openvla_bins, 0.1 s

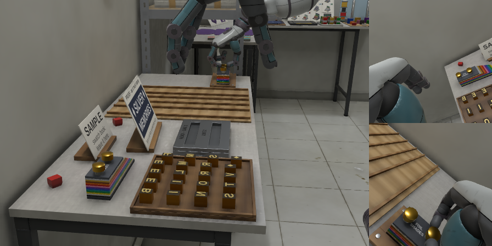R 155 -221 1661, -1 94 33, -100 2 -9, 9, tips 23 36 133, 26 77 134, 9 54 87. L 62 -100 648, 0 94 34, 100 -2 4, 119, tips 22 14 152, 30 -130 154, 6 -130 154. Base. Camera 415, 0 -94 -34

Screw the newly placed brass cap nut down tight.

128 128 128 128 148 135 0 128 129 128 128 127 128 128 128 127 128 128 128 128 128 128 255 128 128 128 128 128 128 128 128 128 128 128 128
